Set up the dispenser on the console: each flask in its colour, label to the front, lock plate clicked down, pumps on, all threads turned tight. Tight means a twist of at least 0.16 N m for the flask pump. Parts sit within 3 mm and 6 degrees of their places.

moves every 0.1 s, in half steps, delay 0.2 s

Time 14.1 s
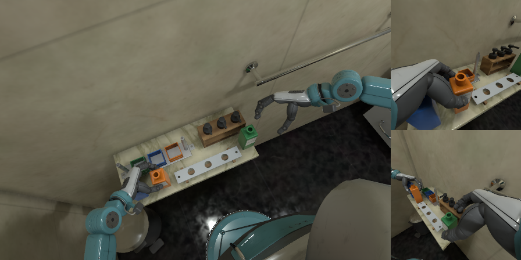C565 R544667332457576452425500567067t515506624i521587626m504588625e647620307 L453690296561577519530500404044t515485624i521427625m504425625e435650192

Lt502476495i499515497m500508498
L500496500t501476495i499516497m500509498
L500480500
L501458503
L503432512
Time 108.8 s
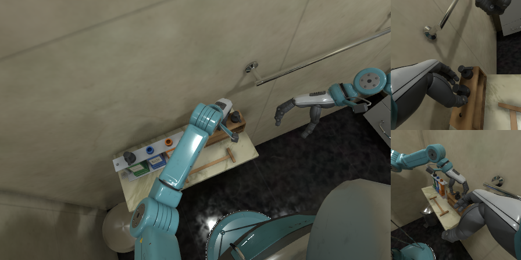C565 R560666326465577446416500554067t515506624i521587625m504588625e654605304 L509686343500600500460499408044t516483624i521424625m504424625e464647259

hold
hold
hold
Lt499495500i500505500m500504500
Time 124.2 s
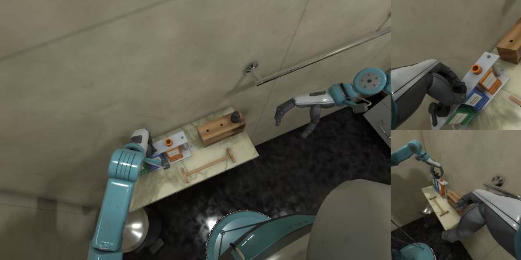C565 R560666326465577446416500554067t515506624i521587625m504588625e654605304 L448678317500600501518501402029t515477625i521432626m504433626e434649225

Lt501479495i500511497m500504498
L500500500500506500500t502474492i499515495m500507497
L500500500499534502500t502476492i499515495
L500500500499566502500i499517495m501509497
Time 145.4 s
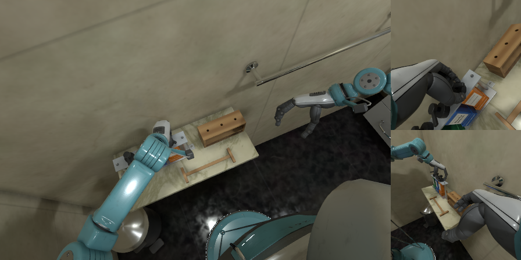C565 R560666326465577446416500554067t515506624i521587625m504588625e654605304 L464678323500600500509500400026t516475624i521433625m504434625e428636236

L501500498500582500500t501480494i499512496m501507497
L501500498500584500500t501479494i499513496m501508497
L501500498500584500500t499478493i499514496
L501500498499584497500
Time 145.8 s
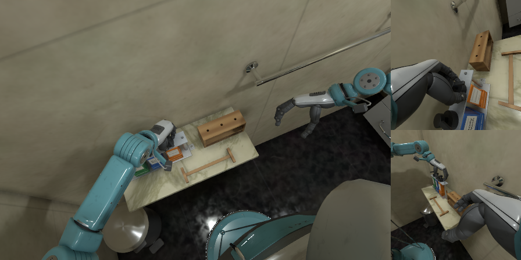C565 R560666326465577446416500554067t515506624i521587625m504588625e654605304 L463678323499600500453500412025t519474624i521433625m504434625e424629236

L503500497499582497500t495478493i500515495
L503498497500560500500
L504498495500530500500t491479493i500516495
hold
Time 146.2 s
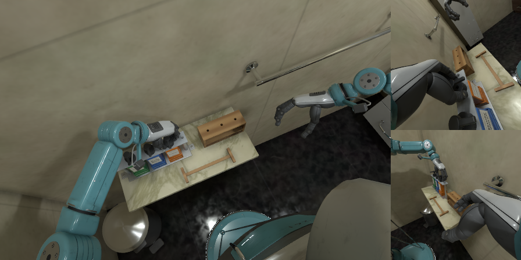C565 R560666326465577446416500554067t515506624i521587625m504588625e654605304 L464678323500600500415500448024t522473624i521433625m503435625e426627244

Lt490479494
Lt489479493
hold
Lt488479493
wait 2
L503500499t494487496i500510497m501505498
L503500499500500500500t498497500i500502500m500501500
Lt500501500i500499500m500499500
Lt499501500i500498500m500498500
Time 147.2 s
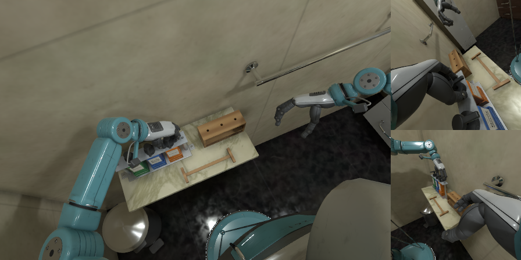C565 R560666326465577446416500554067t515506624i521587625m504588625e654605304 L464678323500600500413500450025t521474624i520433625m503435625e427627244

Lt499501500i500498500m500498500
L500494500t499502500i500497500m500498500
L500466500t498507500i500493500m500491500
L497432497500498500500t495508500m501490500
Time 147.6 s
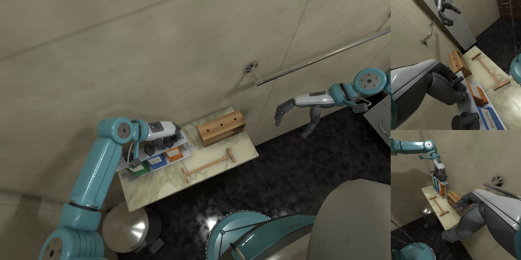C565 R560666326465577446416500554067t515506624i521587625m504588625e654605304 L464678323500600500413500451030t521476625i521430625m503432625e427627244

L486416478497484497500t495505500m501493500
L471414457492468492500m501498500e456460447
L460422438490454489500t498500500e449460423
L452432431487446485500e454464407
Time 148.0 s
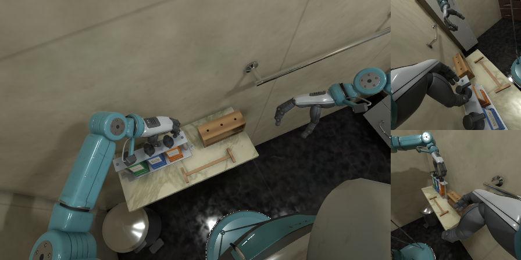C565 R560666326465576446416500554067t515506624i521587625m504588625e654605304 L462664320502600499417501444044t517483625i521424625m503423625e420620239

L447450428488440484500e462468398
L443466431488438482500
L440486434491438481500
L437500439492438479500
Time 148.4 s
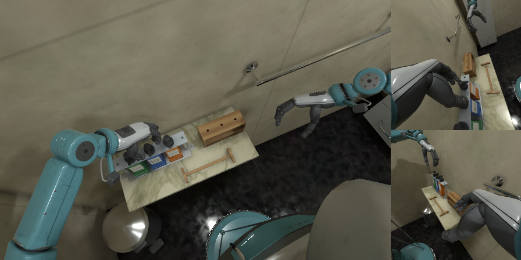C565 R560666326465577446416500554067t515506624i521587625m504588625e654605304 L452651305514599494447502415044t516483625i521424625m504423625e412613217

L438512444494440480500
L440518449496442481500
L449520458496452485500
L459520469497462488500
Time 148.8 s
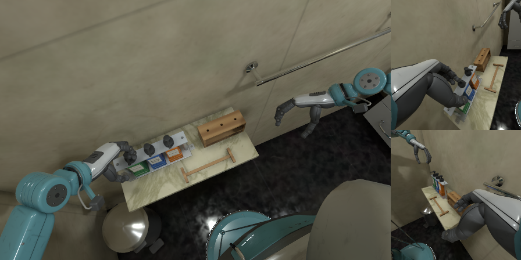C565 R560666326465577446416500554067t515506624i521587625m504588625e654605304 L438651291532595500495502400044t516483625i521424625m504423625e411606195

L477514483499478493500
hold
L500500500
hold
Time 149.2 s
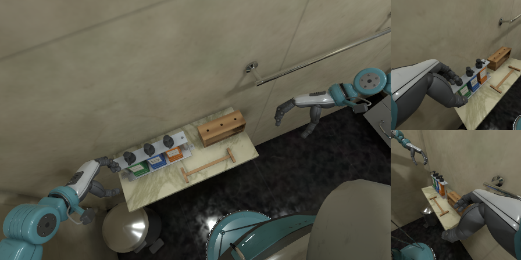C565 R560666326465577446416500554067t515506624i521587625m504588625e654605304 L432654287537593505513501401044t516483625i521424625m504423625e412602188

hold
hold
hold
hold
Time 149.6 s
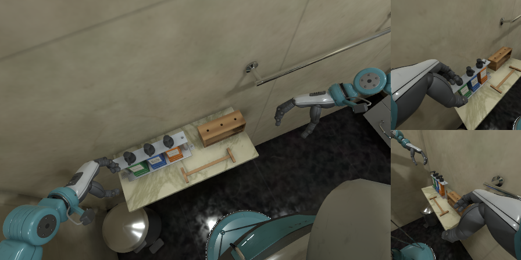C565 R560666326465577446416500554067t515506624i521587625m504588625e654605304 L432654287537593505513500401044t516483625i521424625m504423625e412602189

hold
hold
hold
hold
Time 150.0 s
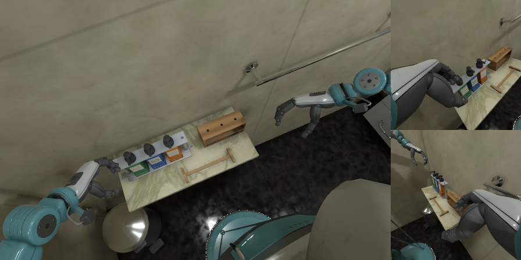C565 R560666326465577446416500554067t515506624i521587625m504588625e654605304 L432654287537593505513500401044t516483625i521424625m504423625e412602189

done
